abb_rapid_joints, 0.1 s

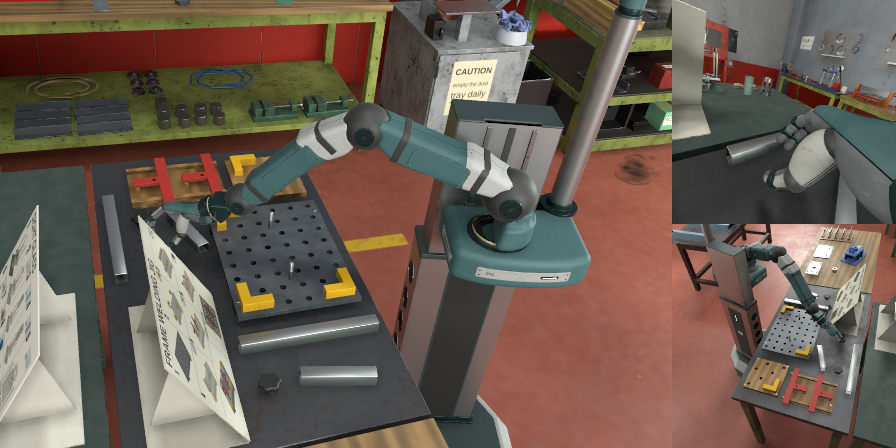R joints 100 65 74 -18 35, -44 -770 89, 27 -49 -83, -60 -76 25, 44, tips 15 18 124, 24 76 125, 6 76 125. Torso joints 696. Base. Camera 1271 -488 1196, -79 8 -61, 3 99 10
MoveAbsJ [100.0,65.0,73.7,-18.0,35.4], vmax, fine, tool0;
g_MoveTo 43.7;
Set_thumb [14.7,17.7,124.3];
Set_index [24.2,76.3,125.4];
Set_middle [6.1,76.5,125.5];
Set_torso [695.6];
Set_base [0.0,0.0,0.0];

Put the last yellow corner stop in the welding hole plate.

MoveAbsJ [100.2,65.2,73.5,-17.9,35.4], vmax, fine, tool0;
g_MoveTo 43.8;
Set_thumb [14.8,17.8,124.3];
Set_base [-2.0,0.1,-2.6];
